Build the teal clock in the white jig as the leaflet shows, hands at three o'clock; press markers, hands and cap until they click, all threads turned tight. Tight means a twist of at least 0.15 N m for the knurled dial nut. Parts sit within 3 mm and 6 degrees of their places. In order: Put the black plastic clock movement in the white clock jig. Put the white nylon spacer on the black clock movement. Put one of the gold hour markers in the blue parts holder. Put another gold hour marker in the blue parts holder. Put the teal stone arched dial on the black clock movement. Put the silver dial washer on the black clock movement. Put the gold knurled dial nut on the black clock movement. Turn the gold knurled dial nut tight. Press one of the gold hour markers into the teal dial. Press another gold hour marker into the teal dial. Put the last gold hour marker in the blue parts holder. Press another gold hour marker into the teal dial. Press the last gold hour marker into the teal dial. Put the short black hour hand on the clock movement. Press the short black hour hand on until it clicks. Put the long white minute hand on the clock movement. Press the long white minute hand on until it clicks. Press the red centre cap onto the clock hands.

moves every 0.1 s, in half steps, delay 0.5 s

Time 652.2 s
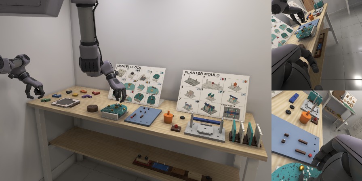C517 R481605533500600500577500436022t515528625i522565625m505565625r489540566l473537560e450537471 L352602527506599486401504491014t515474609i523433610m505457574r489460566l473462559e341537459

R516530484
R507518492
hold
hold
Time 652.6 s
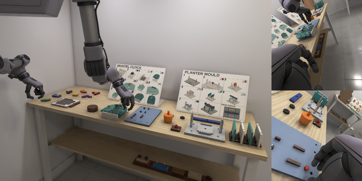C517 R492614522500600500582500443022t515528625i522565625m505565625r489540566l473537560e458538461 L352602527506599486401504491014t515474609i523433610m505457574r489460566l473462559e341537459

R500500500
R500502500
R507510504
R513518510
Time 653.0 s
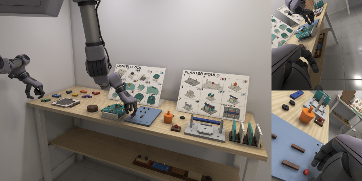C517 R494618520500600500582500443022t515528625i522565625m505565625r489540566l473537560e459538461 L352602527506599486401504491014t515474609i523433610m505457574r489460566l473462559e341537459

R512518507
R507516504
R502516501500498500500
R502514501
R500508500
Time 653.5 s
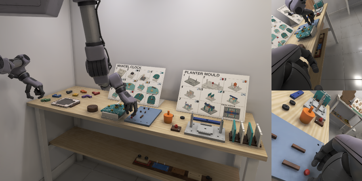C517 R496620521500600500582500443022t515528625i522565625m505565625r489540566l473537560e459537463 L352602527506599486401504491014t515474609i523433610m505457574r489460566l473462559e341537459

hold
Rt501502500i500499500m500498500
Rt501505500i500496500m500495500
Rm500495500
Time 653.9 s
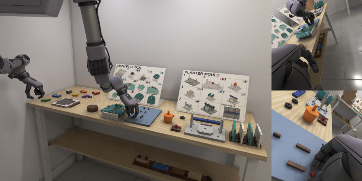C517 R496623521500600500583500444022t515528625i522565625m505565625r489540566l473537560e459537465 L352602527506599486401504491014t515474609i523433610m505457574r489460566l473462559e341537459

Rt501506500i500496500m500495500
Rt501507500i500496500m500495500
Ri500496500m500495500
Rt501508499i500495500m500495500
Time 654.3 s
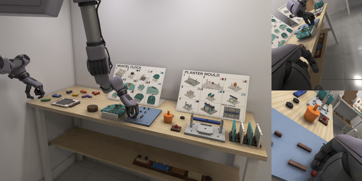C517 R496624522500600500583500444020t514529625i522564625m505563625r489540566l473537560e459537465 L352602527506599486401504491014t515474609i523433610m505457574r489460566l473462559e341537459

Rt501509499i500495500m500495500
Rt501505499i500495500m500499500
Ri500499500m500498499
Rt501509497i500498499m500497498r500500499l500500499
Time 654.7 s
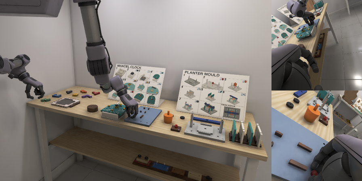C517 R496623522500600501583500444011t514533625i521559625m505557625r489540566l473537560e459537465 L352602527506599486401504491014t515474609i523433610m505457574r489460566l473462559e341537459

Rt502513496i500497498m500495497r500500497l500500497
Rm500495498
Ri500496498r500500497
Rr500500497l500500498
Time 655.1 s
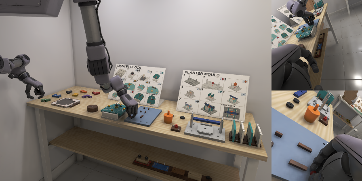C517 R496623522500600501583500444007t514534626i521555626m505555626r489540566l473537560e459537465 L352602527506599486401504491014t515474609i523433610m505457574r489460566l473462559e341537459

Ri500495499l500500498
Rr500500497l500500498
Rt501511497r500501497l500500498
R499496497
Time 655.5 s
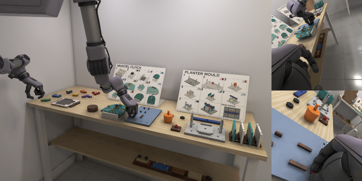C517 R496623522500600500583500444005t515536625i521556625m505554625r489540563l473537557e459537465 L352602527506599486401504491014t515474609i523433610m505457574r489460566l473462559e341537459

R499490497r500501497l500501498
R500484500
R502482501
R500478500r500501499l500501499
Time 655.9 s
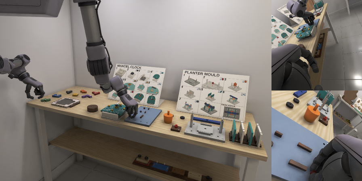C517 R496623522500600500583500444005t515536625i521556626m505554626r489540559l473537554e459537465 L352602527506599486401504491014t515474609i523433610m505457574r489460566l473462559e341537459

R496472502500502500500
R481464516500506500500
R465460530500508500500r500501500l500501499
R447458545500512500500
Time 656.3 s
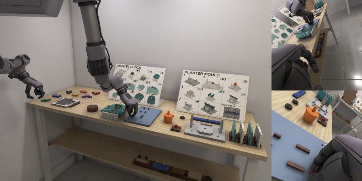C517 R496621522500600500583500444004t515536625i521556626m505554626r488541557l473538553e460537463 L352602527506599486401504491014t515474609i523433610m505457574r489460566l473462559e341537459

R438458553500516500500
R434460556500516500500
R434462556500516500500
R441476548500514500500
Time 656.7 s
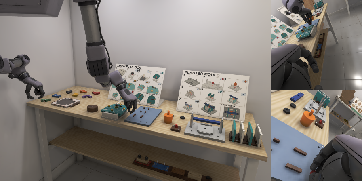C517 R493613525500600500581500441004t515536625i521556626m505554626r488542556l472539552e458538464 L352602527506599486401504491014t515474609i523433610m505457574r489460566l473462559e341537459

R453492539499512502500
R471508525499508502500
R486518512
R493516503
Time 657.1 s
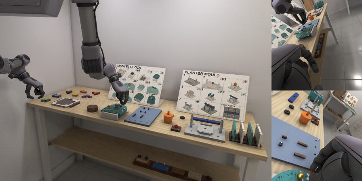C517 R479604536500600501574500432004t515536625i521556626m505554626r488543556l472540551e449536475 L352602527505599486401504491014t515474609i523433610m505457574r489460566l473462559e341537459

R497506501500500500500
hold
hold
R503504499496500500500
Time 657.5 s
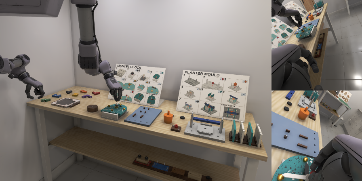C517 R472605542500600500569500428004t515536625i521556626m505554626r488543556l472540551e444534483 L352602527505599486401504491014t515474609i523433610m505457574r489460566l473462559e341537459

R503506499494500499500t500510497i500494498
R502504501
hold
hold
hold
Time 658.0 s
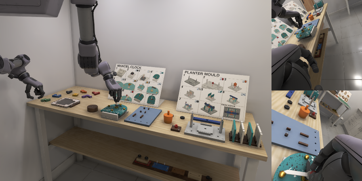C517 R471606542500600500569500428004t515536625i521556626m505554626r488543556l472540551e444533484 L352602527506599486401504491014t515474609i523433610m505457574r489460566l473462559e341537459

hold
R500502500
hold
R500504500
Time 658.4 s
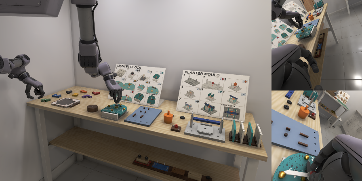C517 R472607542501600498569498428004t514536625i521556626m505555626r488543556l472540551e444533486 L352602527506599486401504491014t515474609i523433610m505457574r489460566l473462559e341537459

R500504500
R500504500
R500502500
hold
hold
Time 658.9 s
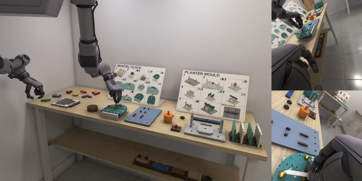C517 R472607542501600498569498428004t514536625i521556626m505555626r488543556l472540551e444533486 L352602527506599486401504491014t515474609i523433610m505457574r489460566l473462559e341537459

Rt502519493i499490496m500490495r500499501l500500501
Rt504532485i499483492m500484491
R500500500t506540478i498478489m500479487r500500501
Rr500501500
